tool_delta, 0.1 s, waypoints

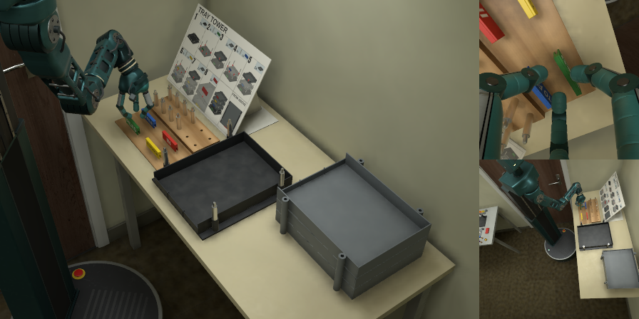R -331 1263 1565, -4 100 -4, -91 -2 41, 30, tips 0 -23 152, 20 12 152, -20 12 152. Base. Camera 1363, 0 68 73, 100 0 0

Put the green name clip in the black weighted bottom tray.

R486520513498500501501t500500500i500500500m500500500 B500500500
